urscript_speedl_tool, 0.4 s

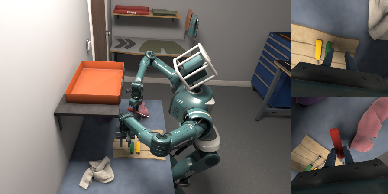R -18 929 1189, 0 100 0, 52 0 85, 24. L -67 955 890, -1 100 0, -100 -1 -2, 35. Base. Camera 1028, 3 56 83, 100 -6 0

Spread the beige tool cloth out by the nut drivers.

speedl(in_tool([-0.034, -0.028, 0.010, 0.00, 0.01, 0.72]), a=5) # right
rq_move(255) # right
speedl(in_tool([0.105, 0.090, 0.005, 0.00, 0.02, 0.00]), a=5) # left
rq_move(167) # left
set_base([0.000, 0.000, 0.000])
